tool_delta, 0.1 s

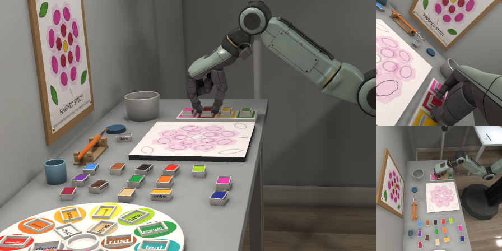R 27 390 1448, -1 99 14, -98 -4 21, 10, tips 19 35 149, 21 73 150, 8 54 76, -14 52 68. Camera 425, -2 29 96, 100 5 0

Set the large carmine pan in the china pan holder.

R500500502500500500490t500502499i500498499m500500500r500500501
